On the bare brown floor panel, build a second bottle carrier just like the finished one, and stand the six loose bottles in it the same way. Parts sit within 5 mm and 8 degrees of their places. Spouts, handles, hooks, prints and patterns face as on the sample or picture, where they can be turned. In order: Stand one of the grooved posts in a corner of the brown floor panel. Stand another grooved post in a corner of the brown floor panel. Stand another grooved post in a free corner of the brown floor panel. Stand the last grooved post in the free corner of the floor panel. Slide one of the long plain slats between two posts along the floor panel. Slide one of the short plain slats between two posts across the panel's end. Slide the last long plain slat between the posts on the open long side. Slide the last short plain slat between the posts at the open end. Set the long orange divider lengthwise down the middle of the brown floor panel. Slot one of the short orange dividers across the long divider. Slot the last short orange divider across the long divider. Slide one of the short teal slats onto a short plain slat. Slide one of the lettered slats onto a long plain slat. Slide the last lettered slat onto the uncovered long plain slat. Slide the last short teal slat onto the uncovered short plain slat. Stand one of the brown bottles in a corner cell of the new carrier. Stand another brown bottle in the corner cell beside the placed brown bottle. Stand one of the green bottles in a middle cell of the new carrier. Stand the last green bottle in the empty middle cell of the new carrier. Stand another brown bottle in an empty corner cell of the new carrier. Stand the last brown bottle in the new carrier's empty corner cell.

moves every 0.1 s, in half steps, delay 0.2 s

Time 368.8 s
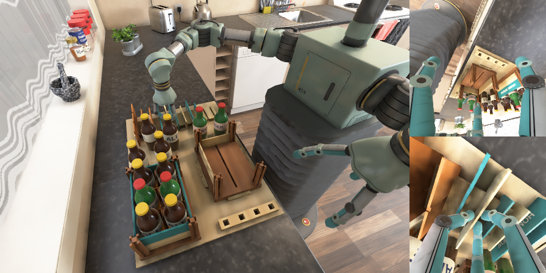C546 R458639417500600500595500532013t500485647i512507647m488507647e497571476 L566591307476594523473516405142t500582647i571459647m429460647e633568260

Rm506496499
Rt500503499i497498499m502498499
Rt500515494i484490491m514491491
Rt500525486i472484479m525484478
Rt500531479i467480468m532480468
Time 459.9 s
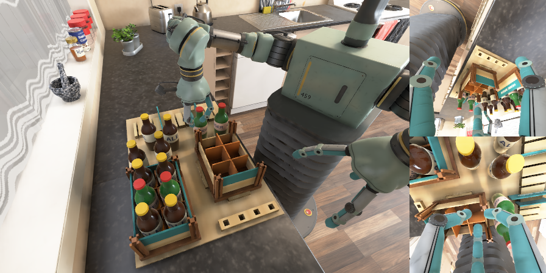C546 R490601372500600499541501591028t500478646i519511646m481511647e481558441 L566591307476594523474517405142t500582647i571459647m429460647e639564268

R416498596502552501500
R416502596500552500500
R416510594500552500500
R417534592500550500500
R420560589502548501500
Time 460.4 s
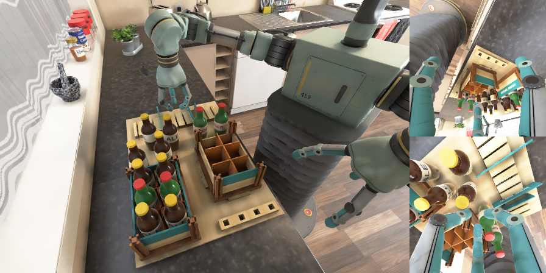C546 R472601391500600500571500571028t500478646i519511646m481511647e483559459 L565591307476594523474517405142t500582647i571459647m429460647e639564268

R427588583502544501500
R434604575502540501500
R448614561501534503500
R460614549499526502500
R478594530499516502500
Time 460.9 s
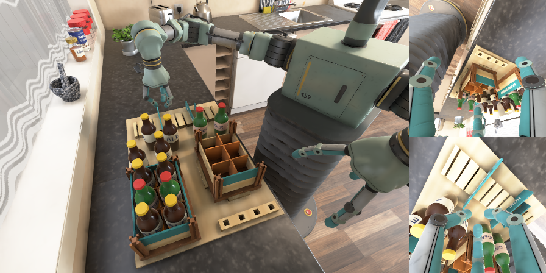C546 R456614409501600500590499544028t500478646i519511646m481511647e486567471 L565591307476594523474517405142t500582647i571459647m429460647e638564268

R490566515
R498534506500504500500
hold
hold
hold
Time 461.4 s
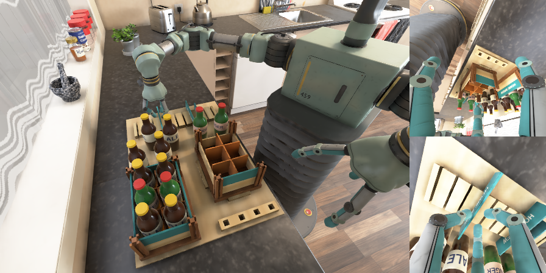C546 R450632415500600500595500532028t500478646i519511646m481511647e487576476 L565591307476594523474517405142t500582647i571459647m429460647e638564268

hold
hold
R504496500
R506496496
hold
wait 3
